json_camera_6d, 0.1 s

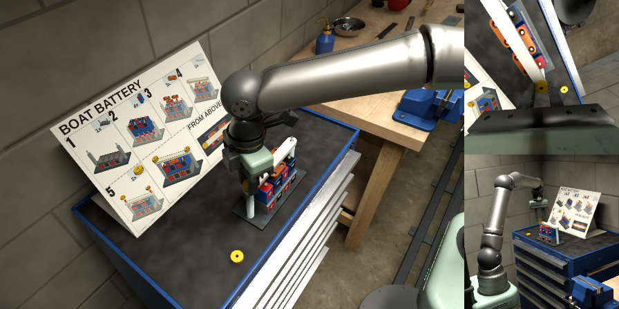R 34 61 652, 6 69 72, 47 61 -63, 26. Camera 1603, -7 -69 -72
{"arm": {"position": [0.034, 0.061, 0.652], "rotation": [0.878, -0.382, 0.289, 0.475, 0.613, -0.631], "gripper": 0.026}}

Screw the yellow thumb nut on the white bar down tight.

{"arm": {"position": [0.034, 0.060, 0.652], "rotation": [0.969, -0.216, 0.122, 0.240, 0.690, -0.683], "gripper": 0.041}}
